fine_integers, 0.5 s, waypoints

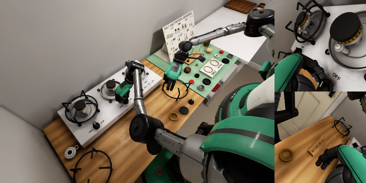R 347 -115 184, 0 -1 -100, -26 97 0, 40, tips 15 19 125, 24 74 126, 7 75 126, -10 41 66, -21 39 59. L 505 115 112, -23 -1 -97, -36 -93 10, 14, tips 15 -33 123, 24 -60 124, 6 -64 126, -10 -43 56, -22 -42 50. Base. Camera 152 379 790, 40 -43 -81, -71 -71 2
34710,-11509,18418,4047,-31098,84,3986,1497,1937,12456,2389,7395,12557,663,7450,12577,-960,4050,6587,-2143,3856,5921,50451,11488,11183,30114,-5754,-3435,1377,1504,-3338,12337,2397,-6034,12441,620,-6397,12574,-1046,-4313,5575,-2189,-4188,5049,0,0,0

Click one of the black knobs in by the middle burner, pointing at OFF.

34723,-11513,18408,4045,-31097,86,4003,1492,1897,12449,2393,7409,12560,664,7464,12581,-962,4053,6602,-2111,3858,5851,50547,11593,9309,29994,-5513,-3588,0,1687,-5134,11710,2285,-5462,12261,534,-4915,11800,-1062,-4283,5570,-2147,-4187,5043,2,-26,0
